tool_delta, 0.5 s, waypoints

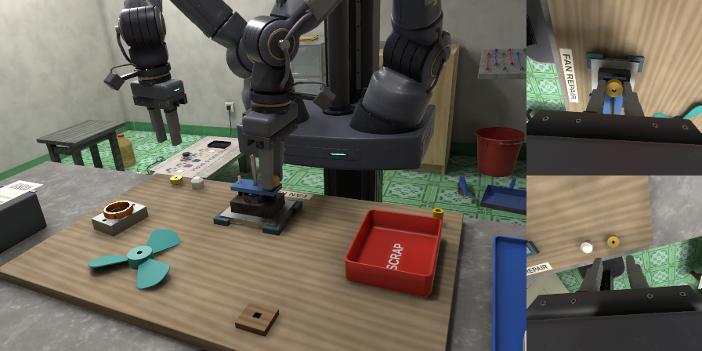R -223 262 846, 3 100 6, -80 -1 60, 35. L -11 290 658, -7 100 3, -45 0 -89, 25. Base. Camera 386, -4 40 92, 100 9 0

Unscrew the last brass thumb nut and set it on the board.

R500500500 L500500499500500359488 B500500500
